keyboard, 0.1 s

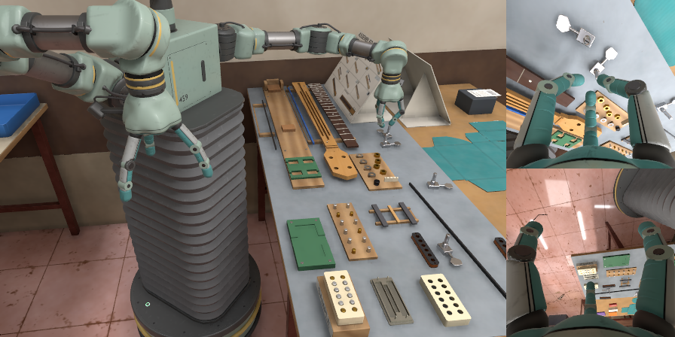R -171 371 570, 0 100 0, 55 0 84, 142, tips 0 -82 147, 71 41 147, -71 41 147. L 457 616 1237, 5 100 0, 98 -5 -21, 23, tips 0 20 147, 17 -10 147, -17 -10 146. Base. Camera 709, -1 55 84, 100 2 0

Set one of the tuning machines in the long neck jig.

L> d7 f5 w10 q2
